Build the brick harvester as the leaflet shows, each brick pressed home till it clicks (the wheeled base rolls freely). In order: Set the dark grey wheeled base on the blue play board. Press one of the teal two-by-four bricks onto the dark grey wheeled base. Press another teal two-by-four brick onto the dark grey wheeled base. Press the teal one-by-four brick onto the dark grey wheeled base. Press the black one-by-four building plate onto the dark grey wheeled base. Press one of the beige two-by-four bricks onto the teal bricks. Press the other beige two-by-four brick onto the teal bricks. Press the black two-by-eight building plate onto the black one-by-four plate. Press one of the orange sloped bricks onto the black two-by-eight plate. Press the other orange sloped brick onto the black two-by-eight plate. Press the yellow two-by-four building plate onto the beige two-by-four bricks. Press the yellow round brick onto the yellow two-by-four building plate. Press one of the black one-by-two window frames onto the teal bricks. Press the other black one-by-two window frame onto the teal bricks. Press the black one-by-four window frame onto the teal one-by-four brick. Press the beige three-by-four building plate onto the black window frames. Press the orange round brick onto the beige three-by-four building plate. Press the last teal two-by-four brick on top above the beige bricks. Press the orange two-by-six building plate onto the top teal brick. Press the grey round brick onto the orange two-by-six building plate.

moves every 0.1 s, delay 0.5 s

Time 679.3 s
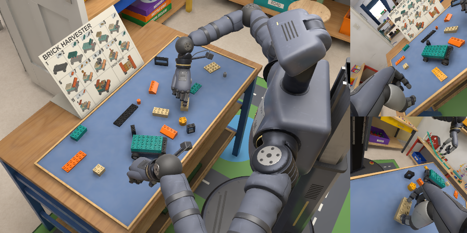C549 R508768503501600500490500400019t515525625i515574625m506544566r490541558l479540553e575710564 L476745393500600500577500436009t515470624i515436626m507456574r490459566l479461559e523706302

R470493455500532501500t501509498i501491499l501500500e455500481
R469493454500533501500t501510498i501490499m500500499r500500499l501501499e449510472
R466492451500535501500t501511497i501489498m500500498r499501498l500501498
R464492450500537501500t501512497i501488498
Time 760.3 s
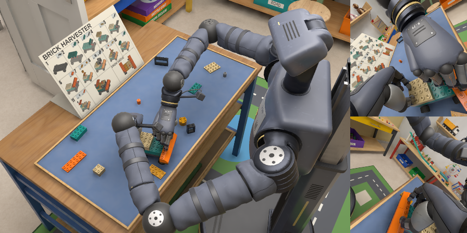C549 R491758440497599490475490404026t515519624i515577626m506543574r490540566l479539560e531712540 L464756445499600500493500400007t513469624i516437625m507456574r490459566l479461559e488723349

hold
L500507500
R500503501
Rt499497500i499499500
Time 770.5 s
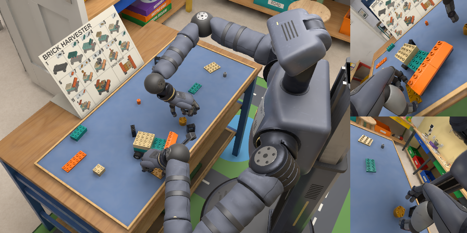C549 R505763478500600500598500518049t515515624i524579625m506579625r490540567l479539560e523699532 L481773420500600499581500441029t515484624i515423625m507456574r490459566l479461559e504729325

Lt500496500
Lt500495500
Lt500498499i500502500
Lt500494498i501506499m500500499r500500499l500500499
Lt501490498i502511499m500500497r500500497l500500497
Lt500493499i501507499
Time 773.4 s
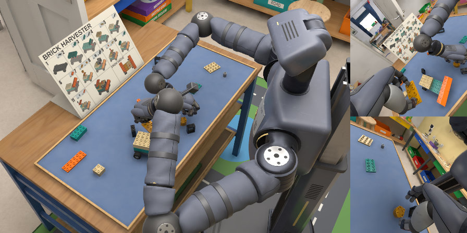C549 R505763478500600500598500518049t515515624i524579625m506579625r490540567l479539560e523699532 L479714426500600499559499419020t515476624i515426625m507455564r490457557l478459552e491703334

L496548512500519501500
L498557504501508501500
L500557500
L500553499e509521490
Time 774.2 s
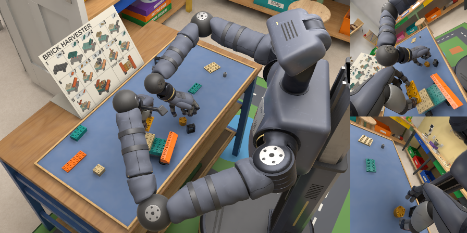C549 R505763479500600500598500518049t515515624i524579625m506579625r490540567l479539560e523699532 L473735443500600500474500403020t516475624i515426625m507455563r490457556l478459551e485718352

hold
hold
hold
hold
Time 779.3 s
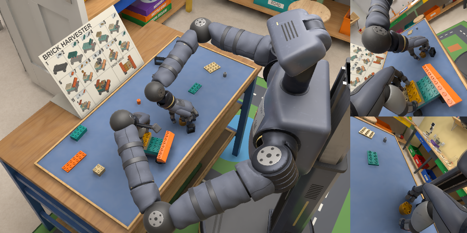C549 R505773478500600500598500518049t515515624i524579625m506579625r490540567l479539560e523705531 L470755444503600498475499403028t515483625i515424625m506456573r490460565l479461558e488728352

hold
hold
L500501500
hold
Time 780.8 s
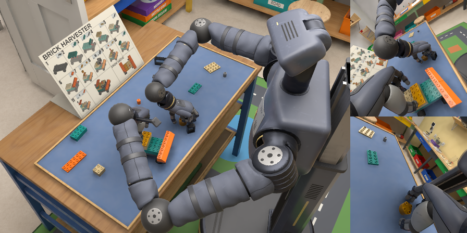C549 R505773478500600500598500518049t515515624i524579625m506579625r490540567l479539560e523705531 L470748444503600498475499403027t515483625i515424625m506456574r490460566l478461559e487725353

Rt500504500i500495500m500496500 L506495444500465501500
Rt500504500i500495500m500496500 L506495442500464501500
Rt500504500i500495500m500496500 L506495443500465501500
Rt500499500i500499500m500496500 L506496448500468501500
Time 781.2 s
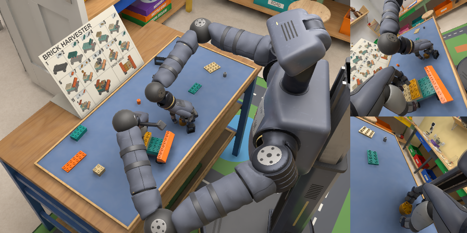C549 R505773478500600500598500518038t515520624i524573625m506573625r490540567l479539560e523705531 L471746435503600498493499400027t515483625i515424625m506456574r490460566l478461559e491724342

Rt500499500m500496501 L505499456499472500500
Rt500503499i500497499m500500499 L503506472499482500500
Rt501515497i499492498m500497498r500500498l500500498 L501512488500492500500
Rt502522494i498489497m500493497r500500497l501500497 L500510497
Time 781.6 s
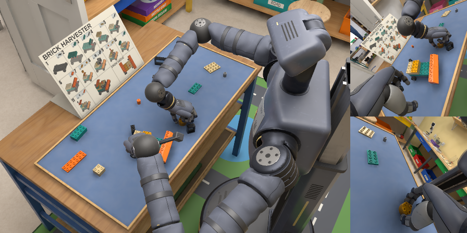C549 R505773478500600500598500518029t515524625i524567626m506568625r490540567l479539560e523705531 L473743411501600500544500410027t515483625i515424625m506456574r490460566l478461559e507717316

Rt502521494m500492497
Ri498489497r500500497l501501497 L500502500
Ri498488497m499491497r500500497
Rt502520494r500500497l500500498
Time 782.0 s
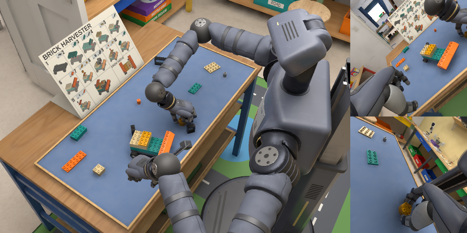C549 R505773478500600500598500518028t515523625i524567626m506565626r490540567l479539560e523705531 L475742393500600500575500434027t515483625i515424625m506456574r490460566l478461559e524708302

Rt502521494i498487496r500500497l500500498
Rl500500498
Rt502522493m500491496r500501497l500501498 L500502500
Rt503523493l500501498
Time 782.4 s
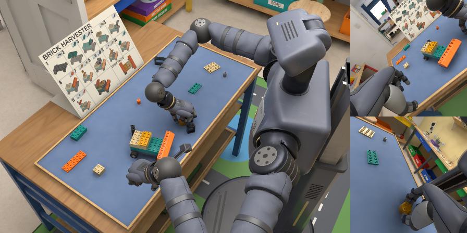C549 R505773478500600500598500518024t515526624i524566626m506566625r490540563l479539557e523705531 L475745391500600501577500436027t515483625i515424625m506456574r490460566l478461559e525708302

Ri499487496r500501498l500501498
Rt503524493r500501498
Rt503524492m500490496l500501499
R500495500t503525492i497486496r499501499
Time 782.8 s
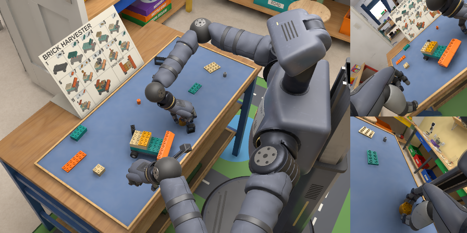C549 R505773478500600500598500518024t515526624i523565626m505565625r490540560l479540554e523705531 L475745391500600500577500436027t515483625i515424625m506456574r490460566l478461559e525708302

R500486500t503526492r499501499e500488501
R498474498500503500500t503526491i497485495r499502499e501482503
R494463495500510500500m500489496e502479503
R488464488500520500500t503527491e501482501
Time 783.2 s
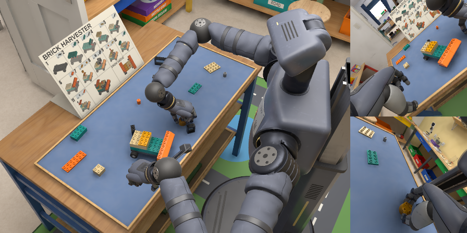C549 R505773478500600500598500518024t515526624i525565626m506565625r490541557l478541552e523705531 L475746391500600500577500436027t515483625i515424625m506456574r490460566l478461559e525708302

R480476481500533500500e499489498
R476487476500540500500e499496498
R474491474500543500500e499497498
R474493474499543500500e500497500 Le499499501
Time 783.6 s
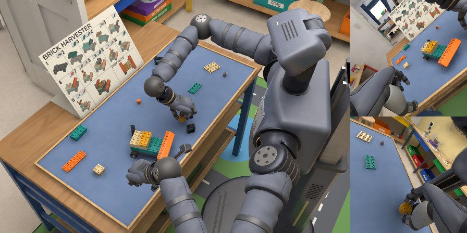C549 R504764477500600500599500514024t515526624i523565626m506565625r490543556l478542551e523701531 L475746391500600500577500436027t515483625i515424625m506456574r490460566l478461559e525708302

R474493475499543501500e502496503
R474493475500543501500e503495504
R474494475500543501500e503491503
R474494474500544501500e503486502
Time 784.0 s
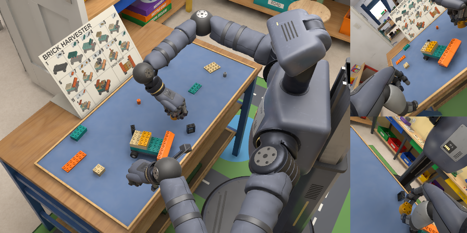C549 R495754469500600501593500464024t515526624i524565626m506565625r490543556l478542551e522696531 L475745391500600500577500436027t515483625i515424625m506456574r490460566l478461559e525708302

R474494474500544501500e502483500
R475494476499541501500e500479496
R478496478499537501500e499474492
R484504484500527501500e498481491
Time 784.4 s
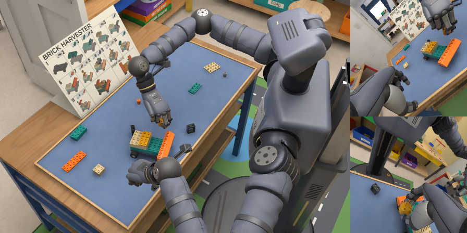C549 R484750457501600501552500415024t515526624i524565626m506565625r490543556l478542551e522695531 L475745391500600500577500436027t515483625i515424625m506456574r490460566l478461559e525707302

R493513492500513501500e498494495 L500501500
R498515498
hold
R500503501
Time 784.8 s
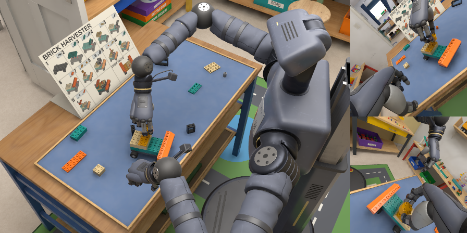C549 R473747447501600500491500400024t515526624i524565626m506565625r490543556l478542551e523688530 L475745391500600500577500436027t515483625i515424625m506456574r490460566l478461559e525708302

hold
hold
R501503503499500498500
R501503505499500496500
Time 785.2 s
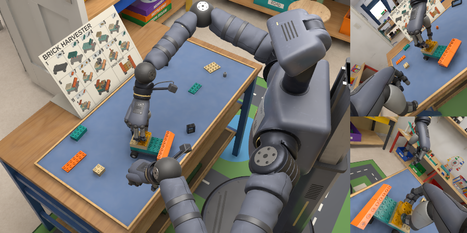C549 R470751443501600500473500404024t515526624i524565626m506565625r490543556l478542551e521684527 L475745391500600500577500436027t515483625i515424625m506456574r490460566l478461559e525708302

R500503504
R499503501
R500503499
R501503499 L500501500
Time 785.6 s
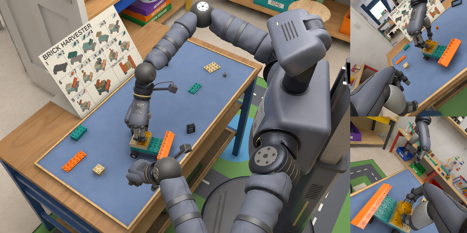C549 R470751443501600500473500404024t515526624i524565626m506565625r490543556l478542551e521685527 L475745391500600500577500436027t515483625i515424625m506456574r490460566l478461559e525708302

R501504501
hold
R500503501
R500503499
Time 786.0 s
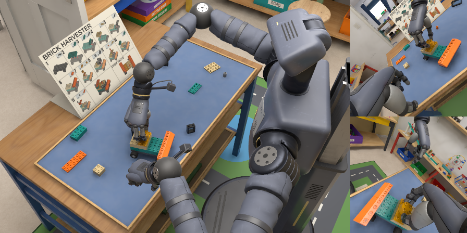C549 R470752445504600499473500404024t515526624i524565626m506565625r490543556l478542551e522686528 L475745391500600500577500436027t515483625i515424625m506456574r490460566l478461559e525708302

hold
R500503498
hold
R500503499
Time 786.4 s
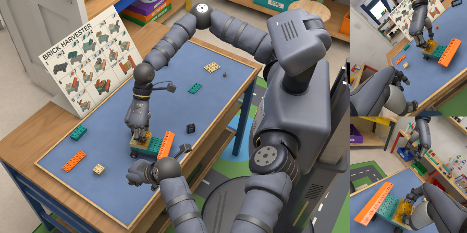C549 R470753445504600499473500404024t515526624i524565626m506565625r490543556l478542551e521687528 L475745391500600500577500436027t515483625i515424625m506456574r490460566l478461559e525708302

hold
R500504500
R500507500
R500509500
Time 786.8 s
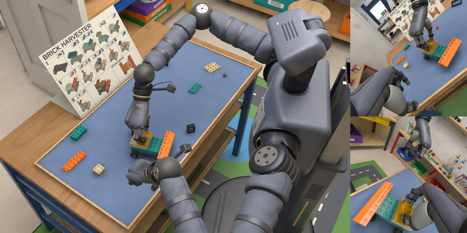C549 R470753445504600499473500404024t515526624i523565626m506565625r490543556l478542551e521687528 L475745391500600500577500436027t515483625i515424625m506456574r490460566l478461559e525708302

R500512500
R500514500500500499500
R500514500
R501517500
hold
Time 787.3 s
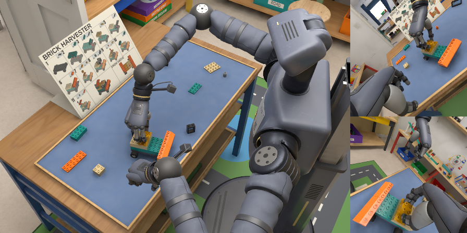C549 R470753445504600499473500404024t515526624i523565626m506565625r490543556l478542551e521688528 L475745391500600500577500436027t515483625i515424625m506456574r490460566l478461559e525708302

hold
R500514500
R500512500
R500509500500500499500
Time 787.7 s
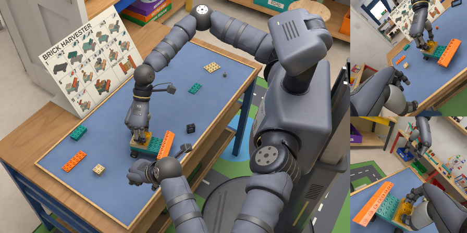C549 R470755445503600499473500404024t515526624i523564625m506564624r490543556l478542551e521689528 L476745391500600500577501436027t515483625i515424625m506456574r490460566l478461559e525708302

R501507500e500496499
Re500496499
R500507500
hold
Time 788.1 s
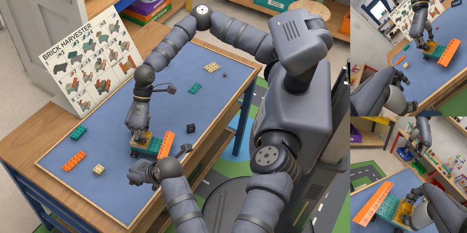C549 R470755444503600499473500404024t515525624i523564625m506564624r490543556l478542551e521689527 L476745391500600500577501436027t515483625i515424625m506456574r490460566l478461559e525708302

hold
hold
R501507500
hold
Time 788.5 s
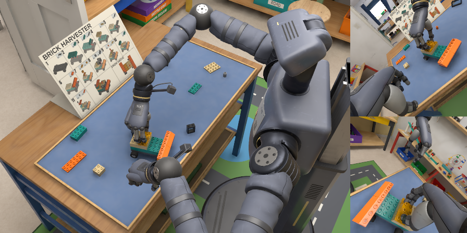C549 R470754444504600499473500404024t515525624i523564625m506564624r490543556l478542551e521687527 L475745391500600500577500436027t515483625i515424625m506456574r490460566l478461559e525708302

Lt500503500i500495501m499500504
Lt500512501i503486502m499495523
Lt500522500i505480501m498472544
Lt500525498i506480498m499448544
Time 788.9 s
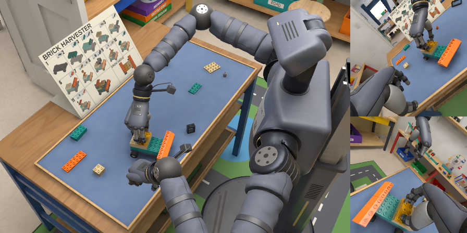C549 R470754445504600499473500404024t515525624i523564625m506564624r490543556l478542551e521687527 L475745391500600500577500436027t515483625i515424625m506456574r490460566l478461559e525708302

Lt500519497i506484497m499448528
Lm503466507
Lm502483500
hold
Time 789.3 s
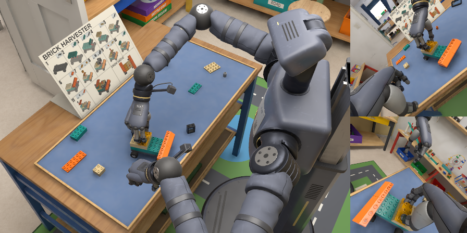C549 R470754444504600499473500404024t515525624i523564625m506564624r490543556l478542551e521687527 L475745391500600500577500436034t515486625i516418627m506457581r490460566l478461559e525708302

hold
Lm500498500
Rt502521494i499490497m500492497 L500502502t500491502i500504501m500504500
Rt501507498i500497499m500497499 L504503510500502500500t500483502i500512501m500511500
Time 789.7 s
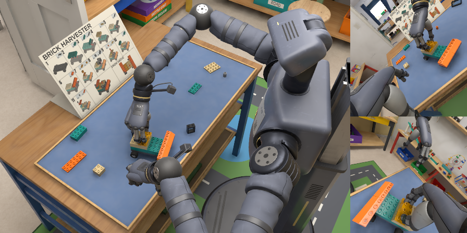C549 R470754444504600499473500404024t515525624i523564625m506564624r490543556l478542551e521687527 L475745391500600500577500436096t515511623i523395625m505402626r490460566l478461559e525708302

R500506500t500499500i500501500m500501500 L510504520500504500500i500512501m500511500
R500505500t500498500i499502500m500502500 L516506534500507500500t500489500i500511500m500511500
R500504501t500497500i499504500m500504500 L522507545500510500500t500491500i500511500m500512500
Rt500497500i500505500m500505500 L525507552499511500500t500490500i500511500m500512500
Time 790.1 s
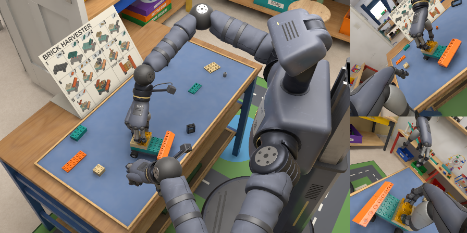C549 R470754444504600499473500404024t515525624i523564625m506564624r490543556l478542551e521687527 L475745391500600500577500436096t515513623i524394624m506394626r490460566l478461559e525708302

R500502501t501492500i500511500m500509501r500498504l501498503 L527508555499512500500t500489500i500511500m500512500e456523548
R501501501t501492500i501512500m500508501r500499503l500499503 L528508556500512500500t500491500i500511500m500512500e460521553
R501498500i500511500m500506501r500498507l501498505 L528508555500512500500t500491500i500511500m500512500
R500492500t500499500i500503500m500505501r500500504l500499503 L528508555500512499500t500497500i500506500m500506500
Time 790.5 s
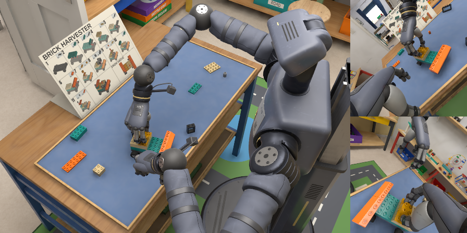C549 R470755444504600499473500404028t514523624i523566625m506565624r490543556l478542551e521688527 L481747403500600501572501430071t515495625i523409626m506408626r490460566l478461559e518713306

R500486500t500502500i500498500m500502500 L528508555500512500500t500497500i500504500m500504500
R500485500r500500502l500500502 L528507556501512500500t501497499i500503499m500502499
R500488500r500500502 L528508555501512500500t501490498i500506499m500506499r500499498l501500499
R500493500r500500502 L526510551500511500500t500498500i501500500m500501500r500499500l501500501
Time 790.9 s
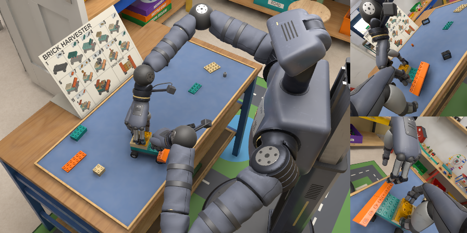C549 R470754445504600499473500404045t515516624i524577625m506574625r490542559l478540554e521687527 L493750427500600500558500418044t515483625i523424626m506423626r490460566l478461559e500724327

Rr500500502l501500502 L522511544500509500500i500498500m500499500
L514515527501505500500r500500501l500500501
Rr500499501 L506517509501502500500
Rr500499501 L501512500
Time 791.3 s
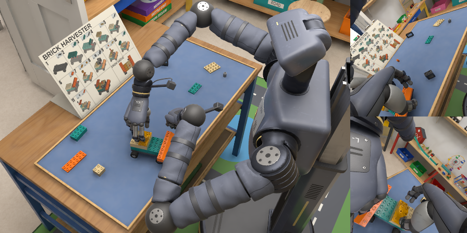C549 R470749445504600499473500404045t515517624i524577625m506577625r490541563l478539557e522685528 L505753452500600500542500409033t515478624i523430625m506429625r490460566l478461559e489732355

hold
hold
L500501501
R501501502500501500500 L500502500e498496499
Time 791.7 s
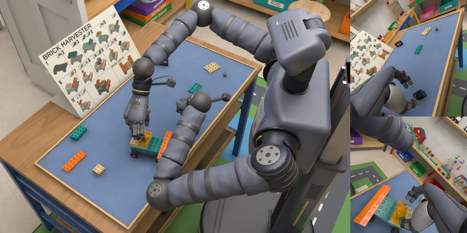C549 R470747445504600499473500404045t515517624i524577625m506577625r490541565l479539559e522684528 L513758468500600499532499405032t515476625i524429625m506429625r490459566l479461560e488736375

R504496510500504500500 L499509499
R507491522500509500500 L498517499501501500500
R512491539501516501500e530477529 L499519500
R517493554501522501500e542473536 L500516500
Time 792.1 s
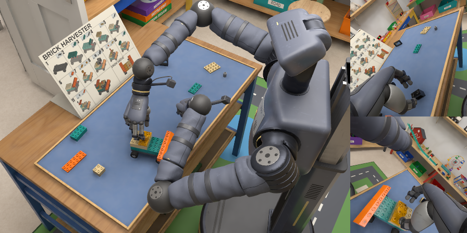C549 R470747445504600499473500404045t515517624i524577625m506577625r490540566l479539559e522684528 L513760467500600499531500405032t515477625i523429625m506429625r490459566l479461560e489738374

R520495562501526501500e551475538 L500510500
R521496564501527500500e554480535
R521496564501527500500e557490533
R520496564501527500500e558511534
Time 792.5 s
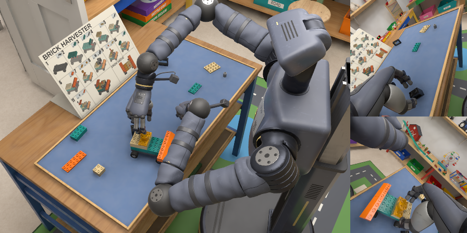C549 R472745452504600499463500407045t515517624i524577625m506577625r490540566l479539559e526682532 L512765467500600500531500405032t515477625i523429625m506429625r490459566l479461560e490738372

R520497565501527500500e558523531
R520497566502527500500e558525525
R519497562502525501500e554525518
R516499555501523500500
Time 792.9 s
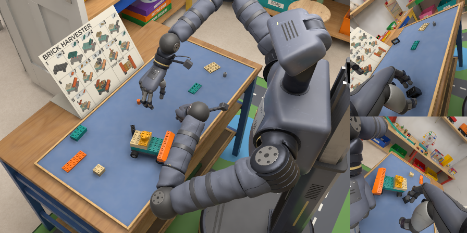C549 R480742479502600499430501428045t515517624i524577625m506577625r490540566l479539559e547672549 L512768467500600500530500405032t515477625i523429625m506429625r490459566l479461560e491741371

R511507538501516500500
R505513520501508500500
R501510508
R500504502
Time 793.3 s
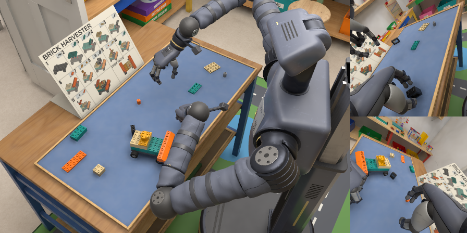C549 R489740507500600499407500462045t515517624i524577625m506577625r490540566l479539559e573679562 L512768467500600500530500405032t515477625i523429625m506429625r490459566l479461560e491741371

R500501500501500499500
L501501500
hold
Lt500494499i500503500m500503500
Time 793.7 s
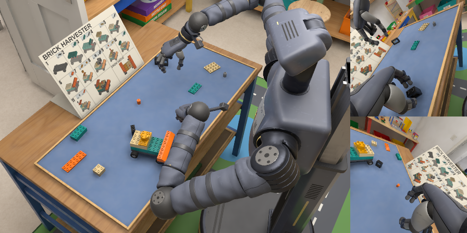C549 R493743521499600499402499482045t515517624i524577625m506577625r490540566l479539559e587687566 L512768467500600500531500405032t515477625i523429625m506429625r490459566l479461560e491741371

Li500504500m500504500
Lt500494500m500504501
Li500504500m500504500
Lt500497500i500504500m500505500
Lt500496500m500505500
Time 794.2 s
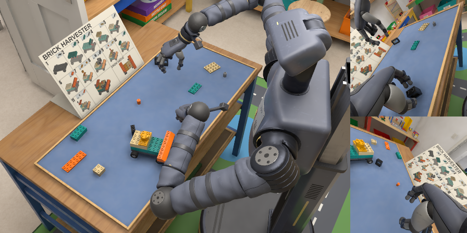C549 R493743522500600500402500482045t515517624i524577625m506577625r490540566l479539559e587687566 L512768467500600500531500405032t515477625i523429625m506429625r490459566l479461560e491741371

Lt500496500i500504500m500505500
Lt500496500i500504500m500505500
Lt500496500i500504500m500505500
Lt500501500i500504501m500500499
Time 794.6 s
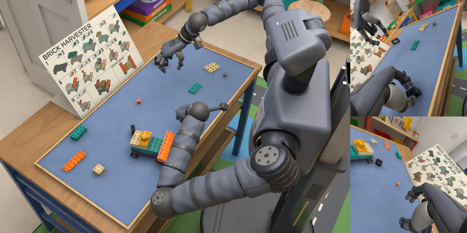C549 R493743522500600500402500482045t515517624i524577625m506577625r490540566l479539559e587687566 L512768467500600500531500405023t515471624i523433625m506433626r490459566l479461560e491741371

Lt500493498i500502499m500503498
Lt501483494i499506497m500508496r500500497l500500498
Lt503473489i498510495m499512494
Lt503473489i498511496m499513494r500500497l501500497
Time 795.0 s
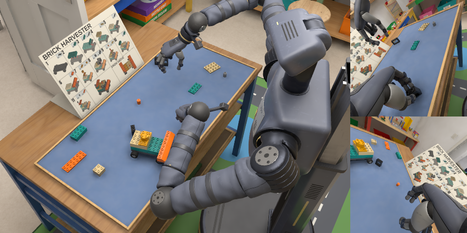C549 R493743522500600500402500482045t515517624i524577625m506577625r490540566l479539559e587687566 L512768467500600500530500405014t515467625i524438625m506439626r490459566l479461560e491741371

Lr500500497
Li498512496r500500497l501499498
Lr500500497l500500498
Lr500500497l500500498
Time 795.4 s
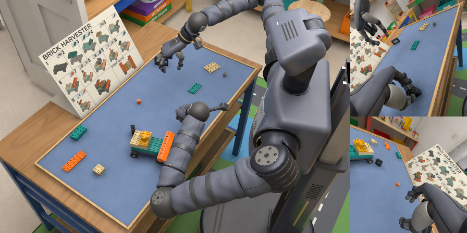C549 R493743522500600500402500482045t515517624i524577625m506577625r490540566l479539559e587687566 L512768467500600500530500405011t515466624i524440625m506440625r490459566l479461559e491741371

hold
L500499500r500499497l500499498
L500491500
L499481499
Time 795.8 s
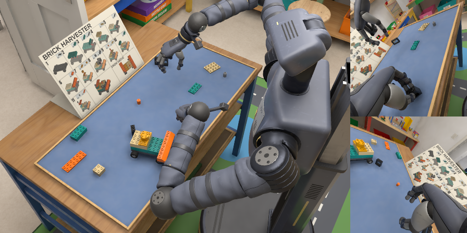C549 R493743522500600500402500482045t515517624i524577625m506577625r490540566l479539559e587687566 L512768467500600500531500405010t515465624i523439625m506440625r490459561l479460556e491741371

L495470497500503500500r500499498l500499498
L487462493500507500500
L473467485499515500500
L459476477499523500500
L452481473500527499500
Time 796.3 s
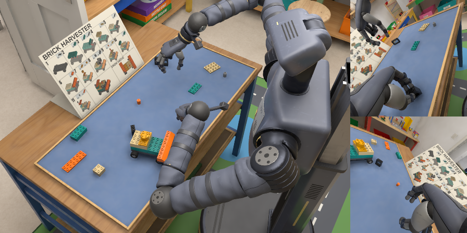C549 R493743522500600500402500482045t515517624i524577625m506577625r490540566l479539559e587687566 L512766467500600501531500405010t515465624i523439625m506440625r490459558l479460553e491740371

L452483473501527499500
L457487476501525500500
L464492480500522500500
L479504488500513500500
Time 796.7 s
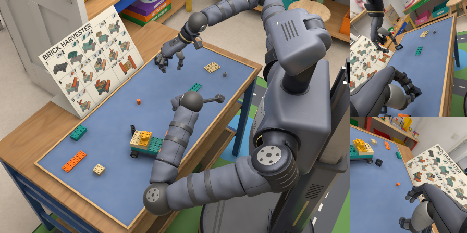C549 R493743522500600500402500482045t515517624i524577625m506577625r490540566l479539559e587687566 L506751464500600500519500402010t515465624i523439625m506440625r490458556l478459551e486730367

L493514496
L500512499
hold
Lt502475490m500512495r499499500
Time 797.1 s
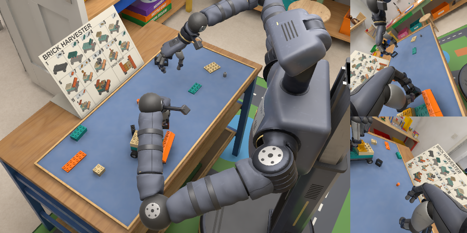C549 R493743522500600500402500482045t515517624i524577625m506577625r490540566l479539559e587687566 L486743452500600501479501402010t515465624i523439625m506440625r490458556l478459551e486723355

hold
L500502500499500500500
L499502500498500501500
L498502500497500501500
